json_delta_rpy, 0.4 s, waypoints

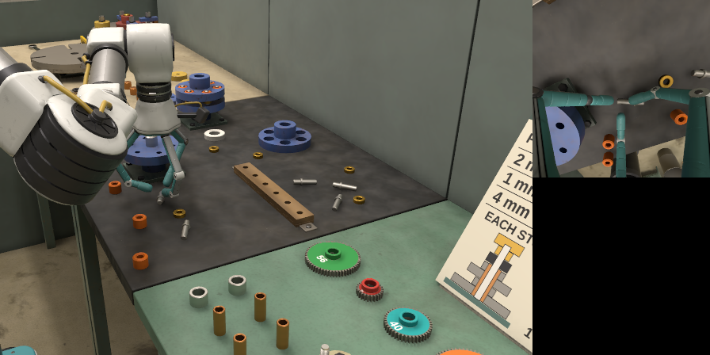R 405 -156 -8, -1 0 -100, -80 -59 1, 28, tips 0 -20 167, 18 10 167, -18 10 167. Base. Camera 102 -1110 524, 44 79 -44, 88 -48 1

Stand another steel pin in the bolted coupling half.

{"arm": {"position": {"x": 3.1, "y": 1.7, "z": -15.3}, "rotation": {"roll": 0.1, "pitch": -0.5, "yaw": 0.2}, "thumb": {"thumb_x": 0.0, "thumb_y": 0.7, "thumb_z": -0.6}, "index": {"index_x": -1.0, "index_y": -0.4, "index_z": 0.0}, "middle": {"middle_x": 1.4, "middle_y": -0.4, "middle_z": 0.1}}, "base": {"forward": 0.1, "left": 0.4, "turn_left": 0.0}}
